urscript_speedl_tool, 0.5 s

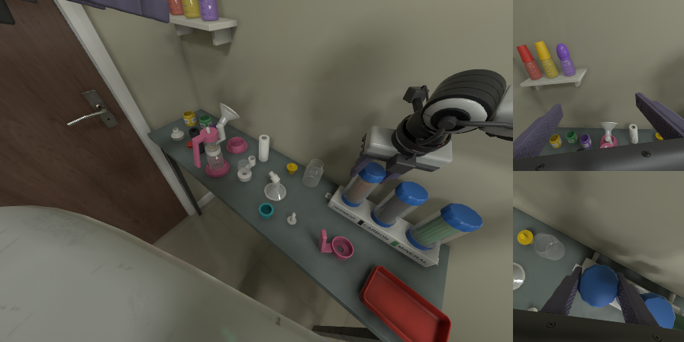R 299 352 297, 13 94 32, 93 0 -36, 58. L -191 23 343, 43 29 85, 88 6 -47, 128. Base. Camera 507, 0 75 66, 100 0 0

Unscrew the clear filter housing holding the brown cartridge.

speedl(in_tool([-0.004, -0.012, -0.003, 0.59, 0.00, -1.62]), a=5) # right
rq_move(114) # right
speedl(in_tool([0.000, 0.000, 0.000, 0.00, 0.00, 0.00]), a=5) # left
rq_move(0) # left
set_base([0.000, 0.000, 0.000])
